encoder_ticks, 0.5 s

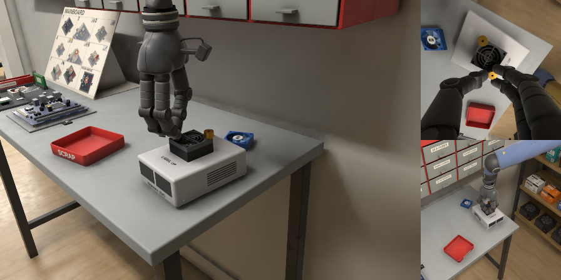R joints -28 129 12 115 -55 21 -42, 640 -528 876, 1 1 -100, -100 4 -1, 5, tips 0 -16 177, 15 13 179, -15 11 178. Torso joints 537. Base. Camera 96 -845 1140, 83 36 -43, 38 -92 -5
1724,3518,2184,3352,1425,2289,1576,5,0,-16,177,15,13,179,-15,11,178,537,0,0,2048

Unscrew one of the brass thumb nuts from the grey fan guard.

1737,3570,2124,3360,1500,2305,952,0,0,-11,175,15,7,177,-15,7,176,537,0,0,2048
